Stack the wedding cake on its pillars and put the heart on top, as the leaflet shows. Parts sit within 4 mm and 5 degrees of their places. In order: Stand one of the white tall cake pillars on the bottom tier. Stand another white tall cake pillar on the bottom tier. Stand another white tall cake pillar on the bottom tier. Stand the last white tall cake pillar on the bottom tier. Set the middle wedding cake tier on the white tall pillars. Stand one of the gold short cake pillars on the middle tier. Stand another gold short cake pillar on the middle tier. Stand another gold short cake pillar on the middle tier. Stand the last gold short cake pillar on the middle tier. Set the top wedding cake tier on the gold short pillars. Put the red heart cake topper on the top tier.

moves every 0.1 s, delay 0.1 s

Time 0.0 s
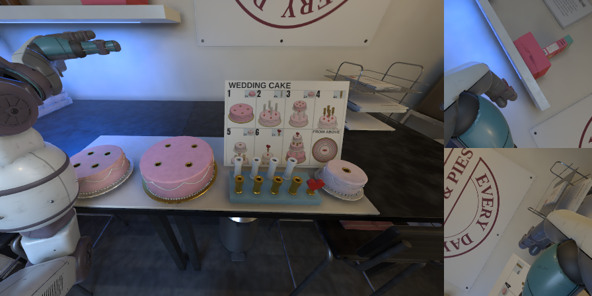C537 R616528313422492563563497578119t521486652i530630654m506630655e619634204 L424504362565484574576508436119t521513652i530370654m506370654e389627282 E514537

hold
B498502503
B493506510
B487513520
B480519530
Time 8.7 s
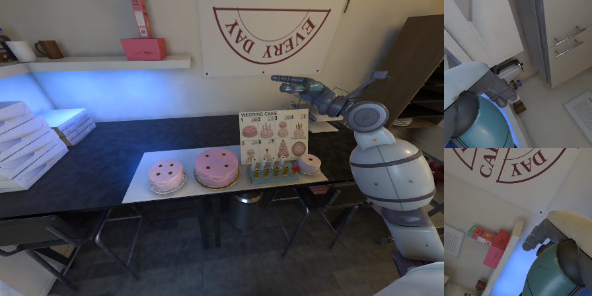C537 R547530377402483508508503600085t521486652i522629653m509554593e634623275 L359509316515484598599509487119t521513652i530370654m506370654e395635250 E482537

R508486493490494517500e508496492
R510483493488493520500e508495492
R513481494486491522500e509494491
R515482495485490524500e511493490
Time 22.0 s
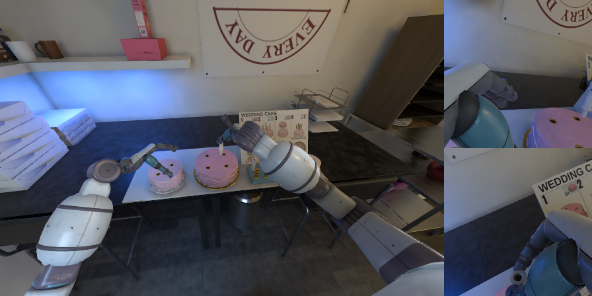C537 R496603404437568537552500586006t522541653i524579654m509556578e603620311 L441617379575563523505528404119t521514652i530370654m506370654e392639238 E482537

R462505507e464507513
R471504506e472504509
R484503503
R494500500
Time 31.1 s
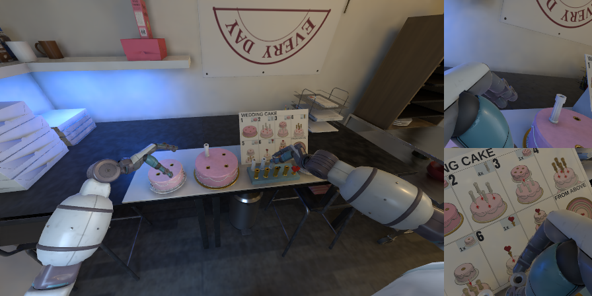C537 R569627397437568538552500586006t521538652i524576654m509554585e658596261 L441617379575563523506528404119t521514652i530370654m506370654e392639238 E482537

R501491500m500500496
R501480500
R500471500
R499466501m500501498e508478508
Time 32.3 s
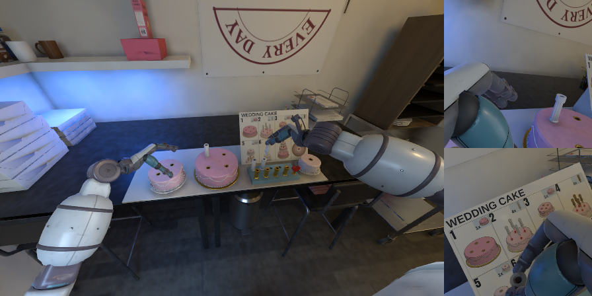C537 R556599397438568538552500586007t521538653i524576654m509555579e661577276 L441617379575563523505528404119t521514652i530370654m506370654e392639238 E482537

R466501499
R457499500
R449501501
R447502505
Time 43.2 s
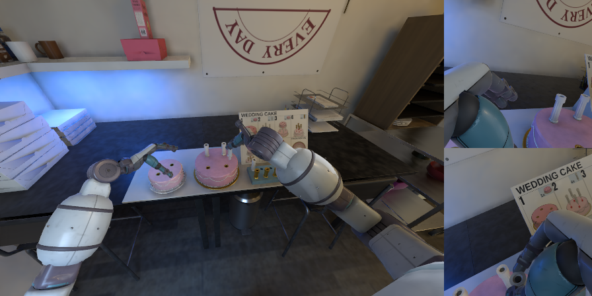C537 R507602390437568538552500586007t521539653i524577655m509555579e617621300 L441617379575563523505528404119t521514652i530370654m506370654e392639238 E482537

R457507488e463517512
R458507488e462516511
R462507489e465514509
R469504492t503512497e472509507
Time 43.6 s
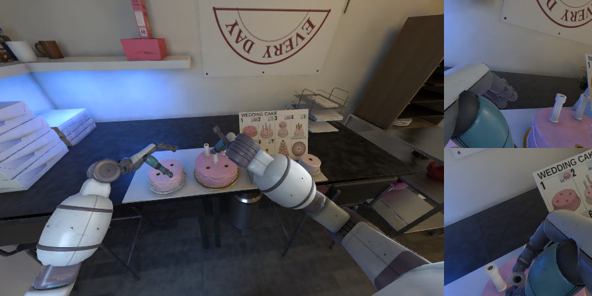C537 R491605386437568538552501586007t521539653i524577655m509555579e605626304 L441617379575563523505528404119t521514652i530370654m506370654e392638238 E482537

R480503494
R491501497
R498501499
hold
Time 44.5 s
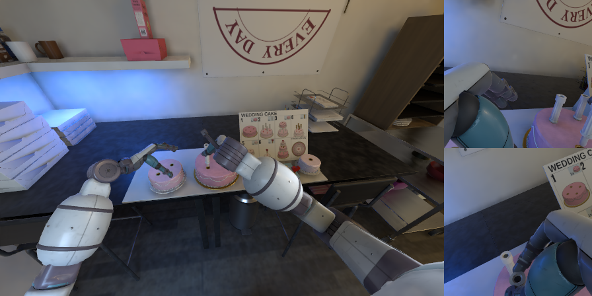C537 R484606384437568538552501586007t522538653i524577655m509555579e596629306 L441617379575563523506528404119t521514652i530370654m506370654e392639238 E482537

R501508500501500500500
R500509500
R499511499
R499512499
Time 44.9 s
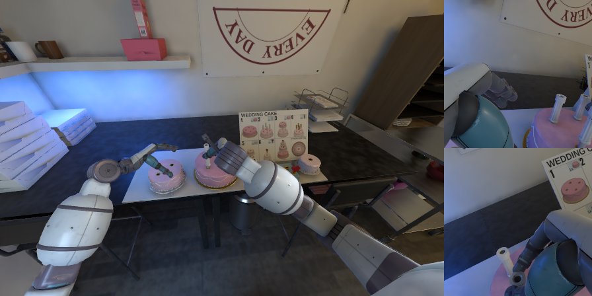C537 R485610384437568538552500586007t523538653i524577655m509555579e598631303 L441617379575563523506528404119t521514652i530370654m506370654e392639238 E482537

R499511499e503502497
R499507499
hold
hold
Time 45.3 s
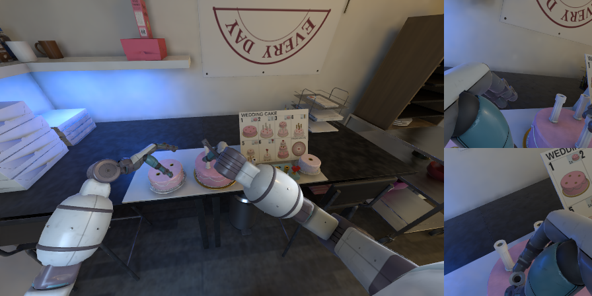C537 R484614384437568538552500586007t523538653i524577655m509555579e599631301 L441617379575563523505528404119t521514652i530370654m506370654e392639238 E482537

Rt500506498i500494498
Rt501500500i500499500
Rt500499500i500501500
hold
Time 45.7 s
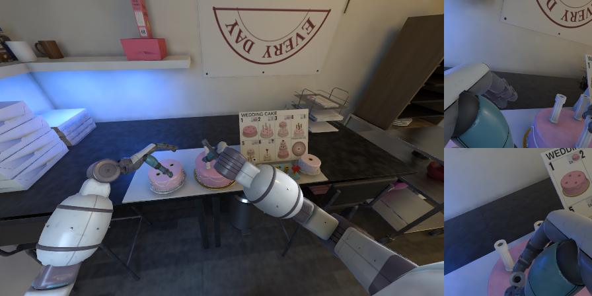C537 R484614384437568538552500586009t523537653i524577655m509555579e599631301 L441617379575563523506528404119t521514652i530370654m506370654e392639238 E482537

Rt500499500i500501500
Ri500501500
Rt500495500i499505500m500500501
Rt499493500i499507500m500499506
Rt499495500m500500507
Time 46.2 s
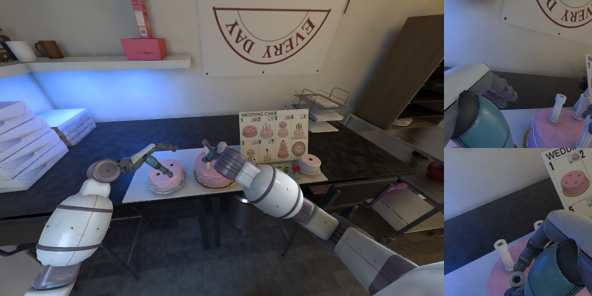C537 R484614384437568538552500586014t523534653i524581655m509555579e599631301 L441617379575563523506528404119t521514652i530370654m506370654e392639238 E482537

Rt499498500m500500507
Rm500501505
Rm500501504
R503495499t500498500i499502500m500500503
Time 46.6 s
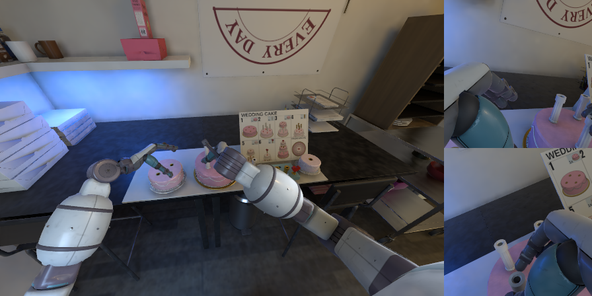C537 R484614384437568538552500586020t522530653i523586655m509555588e599631301 L441617379575563523506528404119t521514652i530370654m506370654e392639238 E482537

R507486497t500495500i499505500m500500503
R518481498
R533484502m500500502e529485497
R545491505e543481489
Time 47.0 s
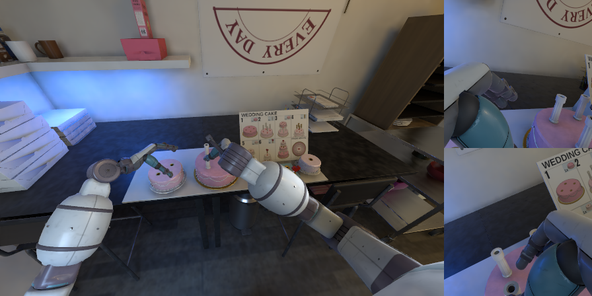C537 R490609383437568538552500586027t522526653i522590655m509555591e601630302 L441617379575562523506528404119t521514652i530370654m506370654e392639238 E482537

R553496508m500499502e550479482
R556499510e553477478
R556499510e553473476
R556500509e551470474
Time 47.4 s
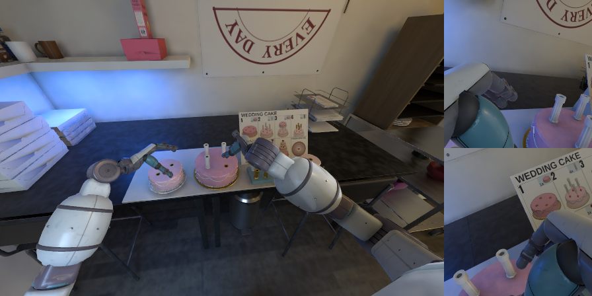C537 R512607386437568538552500586027t522525653i522591655m509554593e621621295 L441617379575563523506528404119t521514652i530370654m506370654e392638238 E482537

R556501508e550467471
R556505505499501500500e547465469
R554508502e544464466
R548513499e538468465
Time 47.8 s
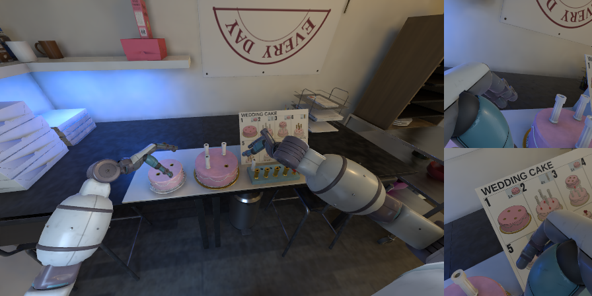C537 R538609389437568538552500585027t522525653i522591655m509554593e647604280 L441617379575563523506528404119t521514652i530370654m506370654e392639238 E482537

R540521498e528478467
R529526499e516491474
R513528501e504505484
R502522503e497511493
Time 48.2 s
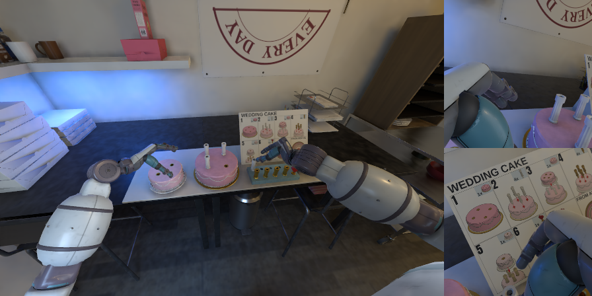C537 R550618389437568537552500586027t522525653i522591655m509554593e655599269 L441617379575563523506528404119t521514652i530370654m506370654e392639238 E482537

R498512502e496508498
hold
hold
hold
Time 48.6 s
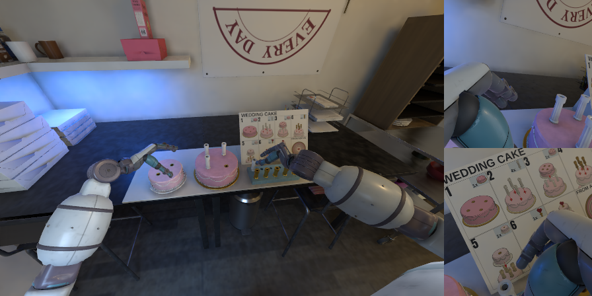C537 R549622389438568538552500586027t522525653i522591655m509554593e654601268 L441618379575563523506528404119t521514652i530370654m506370654e392639238 E482537

R495505503
R491511506
R488513508
R488511507
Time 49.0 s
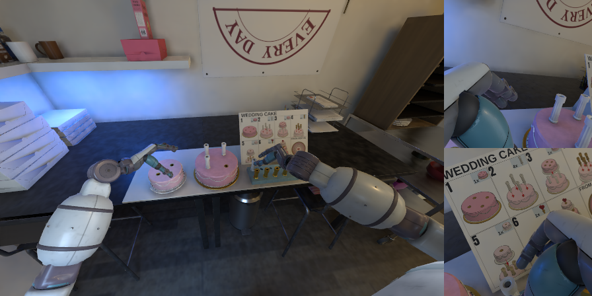C537 R546625391438568538552500585027t522525653i522591655m509554593e650605270 L441618379575563523506528404119t521514652i530370654m506370654e392639238 E482537

R490508506
R493506504
R496502502
hold
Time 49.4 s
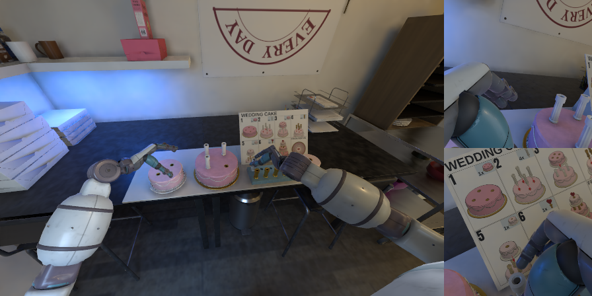C537 R543628393438569538552500585027t522525653i522591655m509554593e647610272 L441618379575563523505528404119t521514652i530370654m506370654e392639238 E482537

R500500500
Rt500502500i500497500
Rt500505500i501494500
Ri501494500
Rt500504500i501494500
Rt499504500i500494500
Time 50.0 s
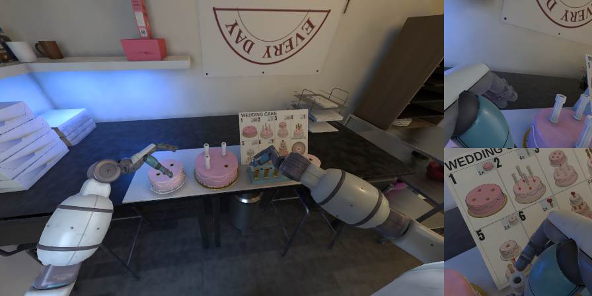C537 R543628393438568538552500585021t522529653i523586655m509554593e646610272 L441618379575563523506528404119t521514652i530370654m506370654e392639238 E482537

Ri500494500
Rt500504500i501494500
Rt500504500i501494500
Rt500504500i500494500
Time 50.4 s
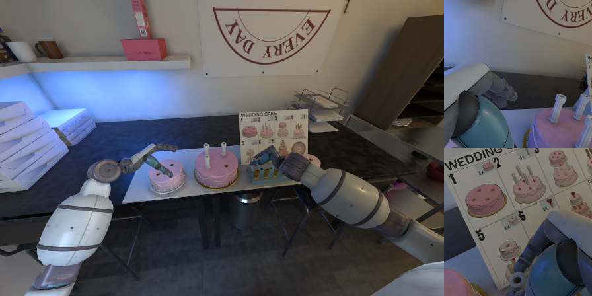C537 R543628393438568538552500585014t521533653i523579655m509554593e646610272 L441618379575563523506528404119t521514652i530370654m506370654e392639238 E482537

Rt500504500i500494500
Rt500502500i500496499
Rt501508498i502492497m500500497
Rt501514496i502487495m500499496
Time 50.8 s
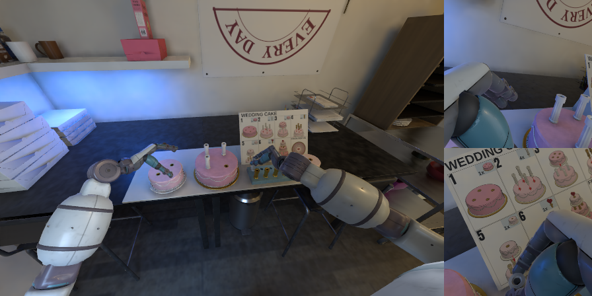C537 R543628393438568538552500585010t521535654i524575656m509554593e647610272 L441618379575563523506528404119t521514652i530370654m506370654e392639238 E482537

Rt501515496
Rt501515496i502486496m500500496
Rm500500496
Rm500500496
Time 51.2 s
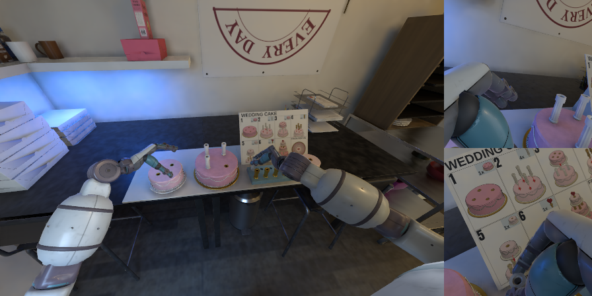C537 R543628393438568538552500585007t521536653i524574655m509554588e647610272 L441618379575563523506528404119t521514652i530370654m506370654e392639238 E482537

Rm500500496
hold
R500499500m500500496
R500492500
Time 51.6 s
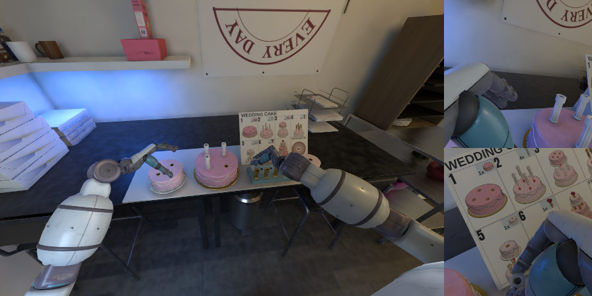C537 R543628393438568538552500585007t521536653i524574655m509554583e646610272 L441618379575563523506528404119t521514652i530370654m506370654e392639238 E482537

R500483500t502514496m500500497e505490506
R499475500e506487509
R497471500i502485495m500501498e503488512
R488469501e496495517
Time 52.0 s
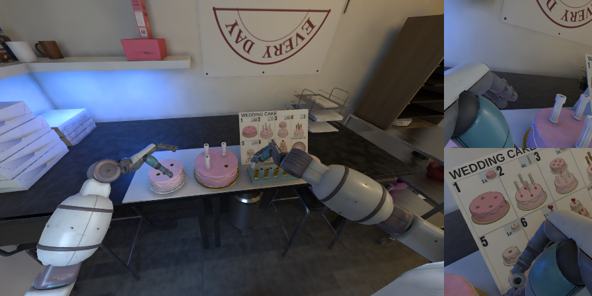C537 R543620393438568538552500585007t521537653i524574655m509554580e648605275 L441617379575563523505528404119t521514652i530370654m506370654e392639238 E482537

R476468502e486503525
R465471501
R459477500500499500500
R457486496
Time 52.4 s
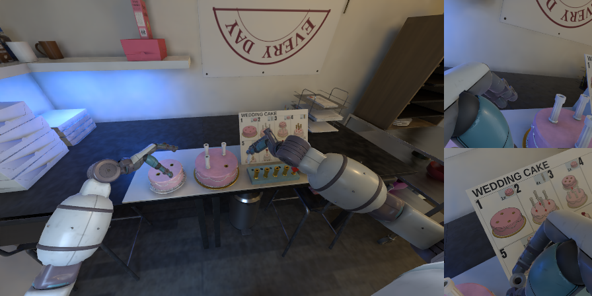C537 R534609394438568538552500585008t521536653i524574655m509555579e642607284 L441617379575563523505528404119t521514652i530370654m506370654e392639238 E482537

R459493492e467520523
R462499488e469519518
R464502487e471518514
R470503489e475515510
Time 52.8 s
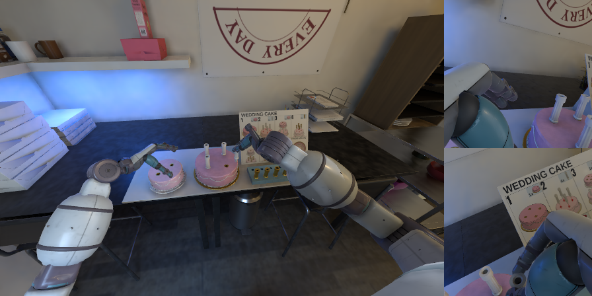C537 R515605390437568538552500586008t521536653i524574655m509555579e625618295 L441617379575563523505528404119t521514652i530370654m506370654e392639238 E482537

R478502492e481511507
R489501496e490506503
R497501498e497502501
hold
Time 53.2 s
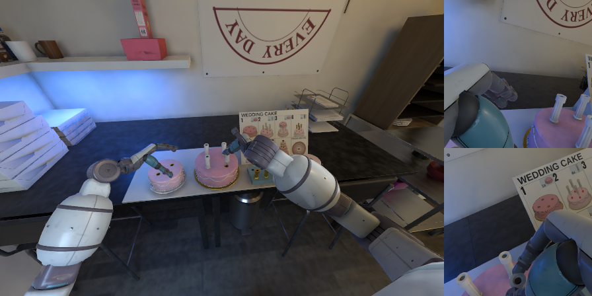C537 R508606387437568538552500586008t521536653i524574655m509555579e620621297 L441617379575563523506528404119t521514652i530370654m506370654e392639238 E482537

hold
R499503500
R497507499
R498509499
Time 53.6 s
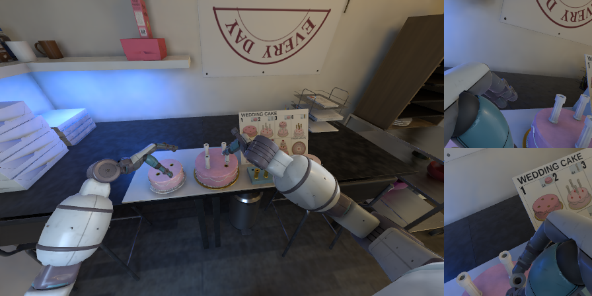C537 R508606387437568538552500586008t521536653i524574655m509555579e620621297 L441617379575563523505528404119t521514652i530370654m506370654e392638238 E482537

R499508499
R500508500t503514497m500501499
R500510501
R500511502
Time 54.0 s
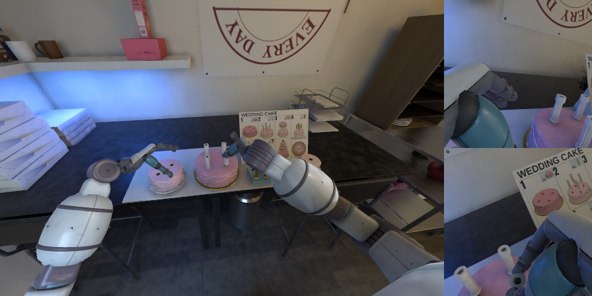C537 R507610387437568538552500586008t521536653i524574655m509556579e620623294 L441617379575563523505528404119t521514652i530370654m506370654e392638238 E482537

R500511501
R500507501
hold
hold
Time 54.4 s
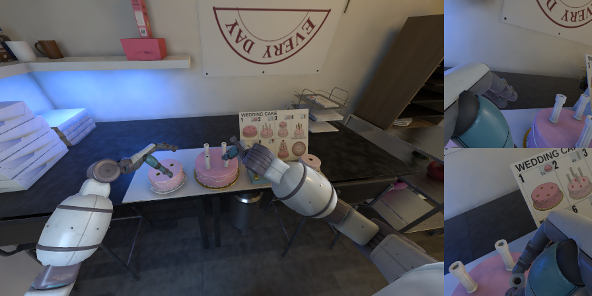C537 R507614387437568537552500586009t522536653i524574655m509556578e620624293 L441617379575563523506528404119t521514652i530370654m506370654e392638238 E482537

hold
Lt505497501i501497499m500499500
Lt532479503i504482492m500488499
Lt564439491i510466480m501467491
Lt565403466i514461472m502453480
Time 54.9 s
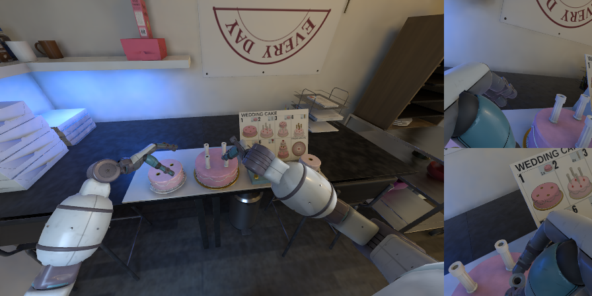C537 R507614387437568538552500586009t522536653i524574655m509556578e620624293 L441617379575563523506528404119t540503655i532360649m506363654e392639238 E482537

Lt537404456i513468471m502452471
Lm501470476
Lt494470481i503489487m500485485
Lt493487492i501493491m500496494
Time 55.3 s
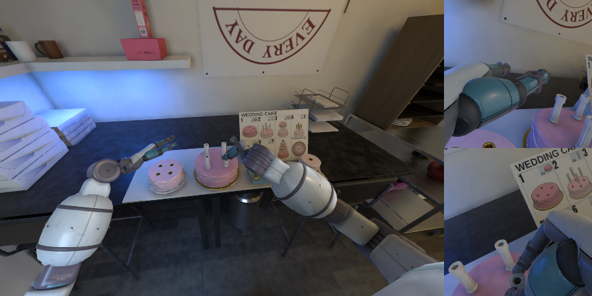C537 R507614387437568538552500586009t522536653i524574655m509556578e620624293 L441617379575563523506528404063t594401613i546326623m508310626e392639238 E482537

Lt496493496
Rt501507498i501493498
Rt501500500i500499500
Rt500499500i500501500
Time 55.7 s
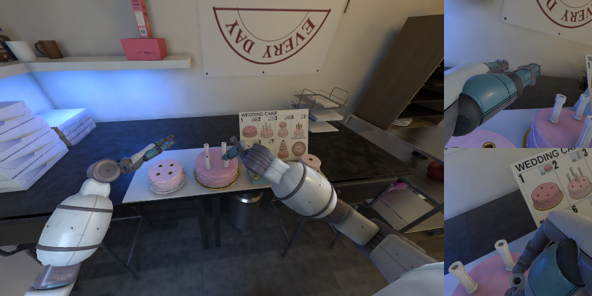C537 R507614387437568538552500586010t522535653i524575655m509556578e620624293 L441617379575563523506528404056t589392607i547322618m508310625e392639238 E482537

hold
Rt500499500i500501500
Ri500501500
Rt500495500i499505500m500500501
Rt500492500i499511499m500500502
